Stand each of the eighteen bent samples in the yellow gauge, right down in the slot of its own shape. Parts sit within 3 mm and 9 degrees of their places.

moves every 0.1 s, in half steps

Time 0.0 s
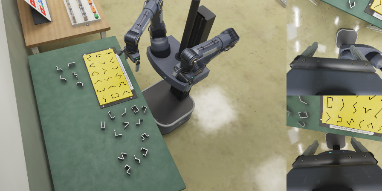C557 R497806503500600500440500580110e530739574 L571791459500600500440500580110e633740505

R500498503 L500498503
R500494503 L500494503
R500482503e500482500 L500482503e500482500
R500466503e500464500 L500464503e500464500
R500452503e500456500 L502452504e500456500
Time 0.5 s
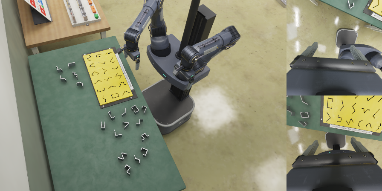C557 R497800503500600500440500580110e530735574 L571785459500600500440500580110e633736505

R502448504e500458500 L502448504e500458500
R500450503e500460500 L500450503e499460499
R500454503e500460500 L500454503e499458499
R500460503e500460500 L500460503e500460500
R503462503e500460500 L500462503e500460500
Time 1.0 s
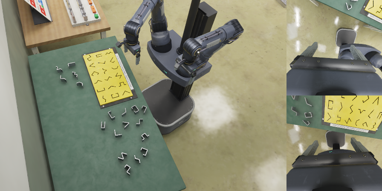C557 R497788503500600500440500580110e530724574 L570774459500600500440500580110e633725505

R503472503e500460500 L502470504e501460501
R500484503e499472499 Le501472501
hold
hold
L501496501
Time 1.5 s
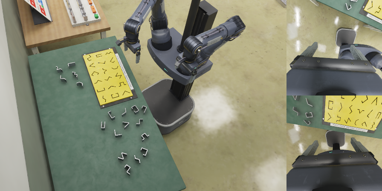C557 R497785503500600500440500580110e530718574 L571770459500600500440500580110e633719505

hold
hold
B507502500
B519505500
B533508500
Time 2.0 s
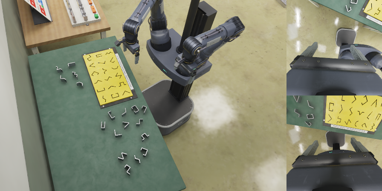C557 R496784501500600500440500580110e527718571 L569769457500600500440500580110e631719502

B544511500
B553513500
B556514500
B555513500
B549512500
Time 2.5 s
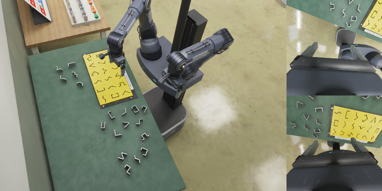C557 R476785478500600500440500580110e509718549 L550770433500600501440500580110e613719480

B543511500
B531507500
B517504500
hold
hold
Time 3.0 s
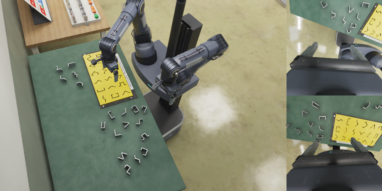C557 R468785467500600500440500580110e500718539 L541770423500600500440500580110e604719469

hold
hold
hold
hold
hold
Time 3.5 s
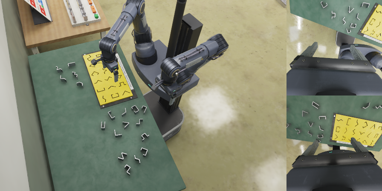C557 R467785467500600500440500580110e500718538 L541770423500600500440500580110e604719469

R499502504500500500460 L506498503
R492506506500498500460 L513498498500498500500
R479512511500494500460 L529500491500492500500
R467518519500488500460 L553498486500486500500
R449524527500482500460 L573498482500482500500
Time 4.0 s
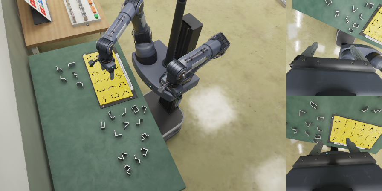C557 R462788470500600501435500576071e498719538 L550770420500600501434499576110e606720472

R434530535500478500460 L591498477499478499500
R424536537499476501460 L599498476499476499500
R423540538497474500460 L600498482500478500500
R419546540500474500460 L604498483500476500500
R420550538500474500468 L601498486499476499500
